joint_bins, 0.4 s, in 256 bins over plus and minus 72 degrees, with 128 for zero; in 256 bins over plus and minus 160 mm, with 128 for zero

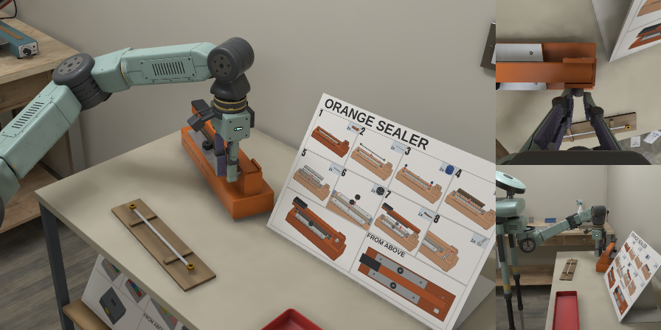R joints -19 109 73 88 70 107 128, 677 -241 949, 0 0 -100, -39 -92 0, 16. Torso joints 532. Base. Camera -86 -970 1630, 63 56 -53, 68 -73 3

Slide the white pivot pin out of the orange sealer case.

124 128 125 136 126 128 123 25 128 128 128 128
